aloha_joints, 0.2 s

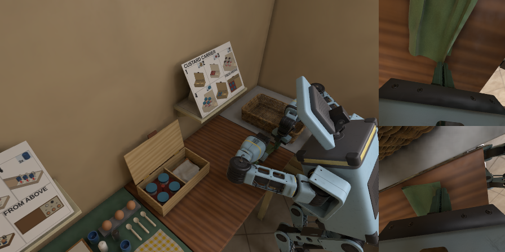R joints 135 39 -110 131 -94 74 11, 390 -142 31, 6 0 -100, -98 17 -6, 2. L joints 127 30 -102 119 86 -80 0, 427 90 31, 7 0 -100, -100 0 -7, 2. Torso joints 338. Base. Camera 84 1054 1141, 51 -57 -65, -75 -67 0
[2.216, 0.519, -1.772, 2.083, 1.495, -1.397, -0.002, 0.02, 2.350, 0.678, -1.924, 2.284, -1.640, 1.294, 0.193, 0.02, 0.338, 0.000, 0.000, 0.000]

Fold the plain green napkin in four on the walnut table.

[2.241, 0.525, -1.752, 2.090, 1.504, -1.413, -0.003, 0.00, 2.377, 0.684, -1.902, 2.273, -1.620, 1.310, 0.147, 0.00, 0.338, 0.000, 0.000, -0.001]
